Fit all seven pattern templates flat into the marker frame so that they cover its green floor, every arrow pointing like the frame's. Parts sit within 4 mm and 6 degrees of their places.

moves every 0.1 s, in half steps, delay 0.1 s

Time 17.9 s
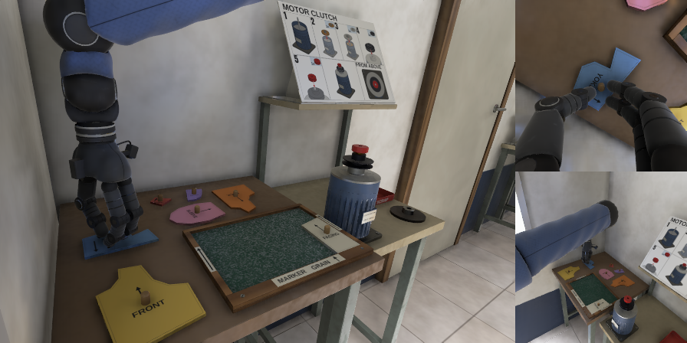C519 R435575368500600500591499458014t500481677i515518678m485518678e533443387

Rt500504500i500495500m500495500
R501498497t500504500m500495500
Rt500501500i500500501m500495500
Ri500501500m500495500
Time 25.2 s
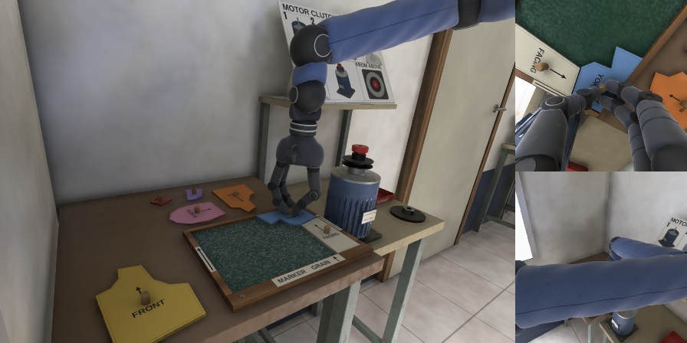C519 R528573406498600501412498547001t500488676i515515678m485507677e624448438

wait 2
R501498497t500502499i500496499
R502500499t500501500i500500501
Rt500498500i500502500m500502500
Rt500497500i500503500m500503500
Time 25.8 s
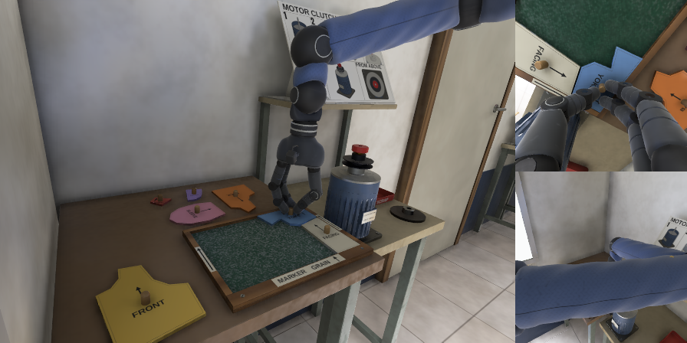C519 R529573406498600501412498547002t500487677i515515679m485507677e625449438

Rt500496499i500504499m500505500
Rt500496500i500504500m500507501
Ri500501500m500507501
Ri500499500
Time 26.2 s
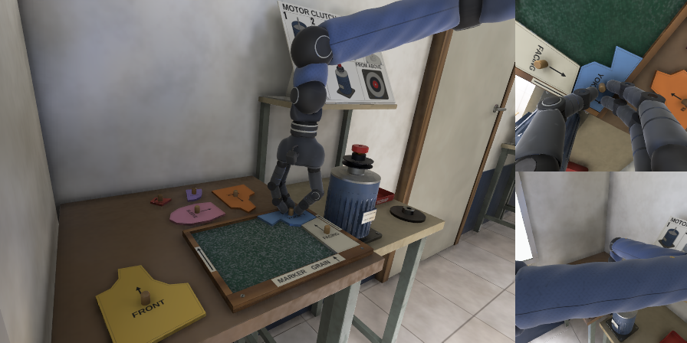C519 R529573407498600501412498547010t500483676i515519678m485512677e625449438

R499496496t500497500i500500499m500505500
R499488496
R499478498m500503500
R497466502500502500500t500499500e499478498
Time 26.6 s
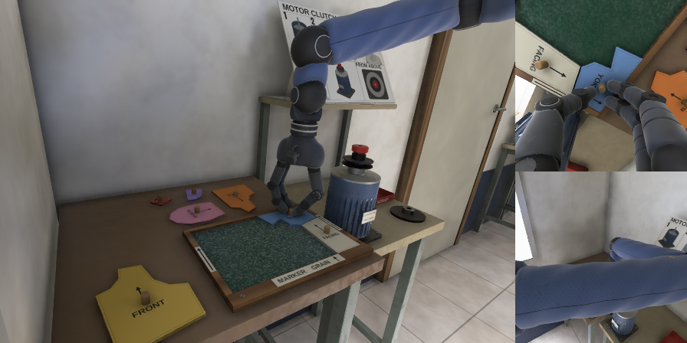C519 R529573406498600501412498547016t500480677i515519678m485518678e625448438

R491458504e493476497
R473460518500504500500
R454468532499506498500
R433482547499508498500
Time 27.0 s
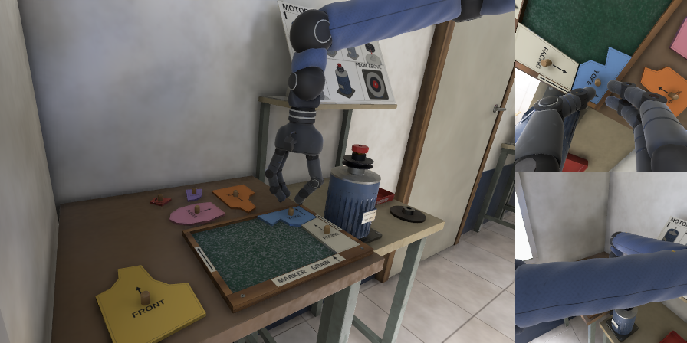C519 R526565408498600501412498548018t500479677i515520678m485519678e624444438

R419492555501508497500e429478487
R415498563502508499500e415468479
R414494562502510499500e419478479
R423496558500510500500
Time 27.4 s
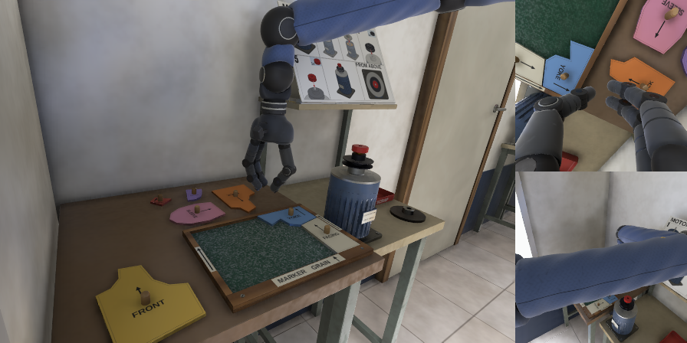C519 R510564420500600500415500553018t500479677i515520678m485520678e610439435

R432500549501508502500
R449510538503506501500
R464516526503504501500
R480516513
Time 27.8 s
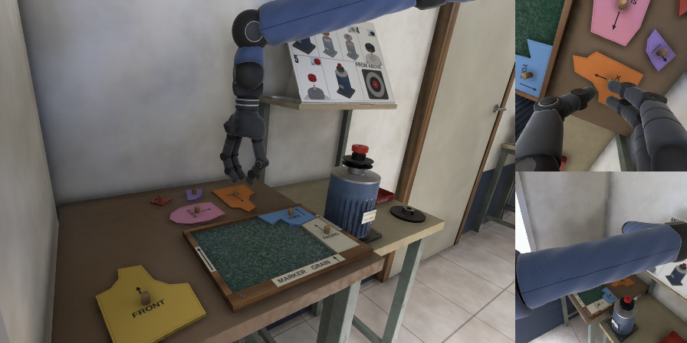C519 R495565431501600499419501558018t500479677i515520678m485520678e597441431

R492514505
R497510499
hold
R499500496
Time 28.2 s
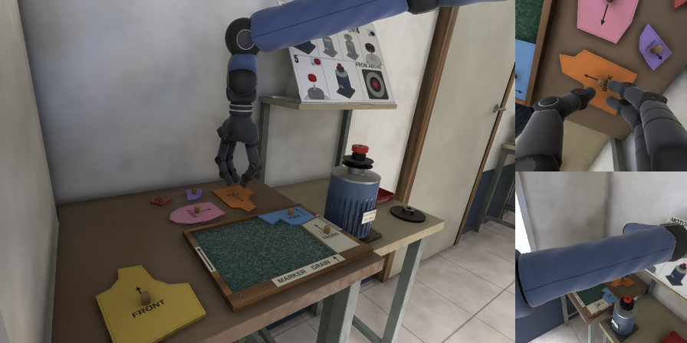C519 R492568434500600500419500559018t500479677i515520678m485520678e594443430

hold
hold
hold
R502504496e491504497
R502514496
